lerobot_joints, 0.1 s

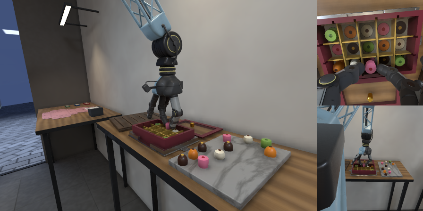R joints 42 41 21 106 -20 37 -86, 640 -283 59, 0 3 -100, 25 97 3, 24, tips 0 -24 176, 30 109 168, 0 24 178, -30 109 168. Torso joints 569. Camera 221 -690 232, 66 73 -18, 73 -68 -6
{"j1.pos": 42.4, "j2.pos": 40.9, "j3.pos": 20.6, "j4.pos": 105.9, "j5.pos": -19.7, "j6.pos": 37.1, "j7.pos": -86.2, "grip.pos": 16, "thumb_x.pos": 0.0, "thumb_y.pos": -23.6, "thumb_z.pos": 176.1, "index_x.pos": 30.3, "index_y.pos": 109.5, "index_z.pos": 168.1, "middle_x.pos": 0.0, "middle_y.pos": 23.7, "middle_z.pos": 178.4, "ring_x.pos": -30.3, "ring_y.pos": 109.3, "ring_z.pos": 168.4, "t1.pos": 568.9}

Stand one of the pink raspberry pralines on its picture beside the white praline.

{"j1.pos": 42.4, "j2.pos": 41.0, "j3.pos": 20.6, "j4.pos": 105.9, "j5.pos": -19.7, "j6.pos": 37.1, "j7.pos": -86.2, "grip.pos": 19, "thumb_x.pos": 0.0, "thumb_y.pos": -27.1, "thumb_z.pos": 176.1, "index_x.pos": 30.3, "index_y.pos": 109.1, "index_z.pos": 168.8, "middle_x.pos": 0.0, "middle_y.pos": 26.6, "middle_z.pos": 178.4, "ring_x.pos": -30.3, "ring_y.pos": 109.4, "ring_z.pos": 168.3, "t1.pos": 568.9}
